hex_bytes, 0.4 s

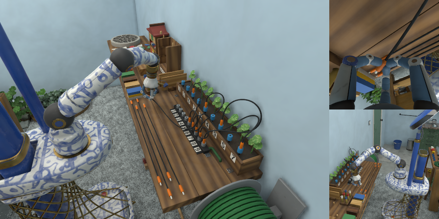R -115 688 1014, -15 99 -7, -69 -15 -71, 6, tips 0 -13 130, 8 8 131, -4 8 130. Base. Camera 750, -2 61 79, 100 3 0

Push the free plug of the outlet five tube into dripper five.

98A89D32C80483B6DDDFC8008008007EC7FB7F7800800800800800800
